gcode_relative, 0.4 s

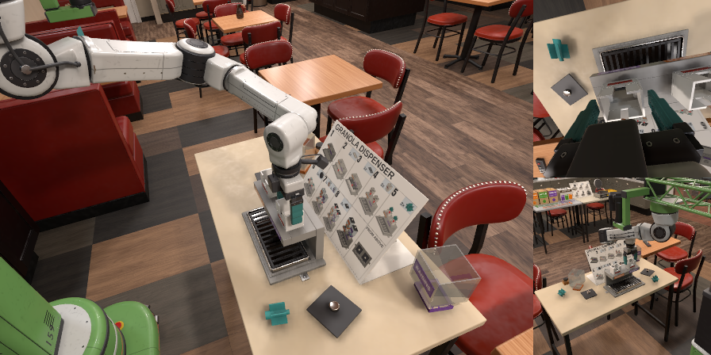R 796 -132 962, 0 0 -100, -3 100 0, 88. Base. Camera 608 -689 1549, 18 75 -63, 95 -30 -9

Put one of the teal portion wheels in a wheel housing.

G91 G1 X-23.8 Y-39.7 Z29.7 A-0.1 B-0.1 C17.6 S88.1
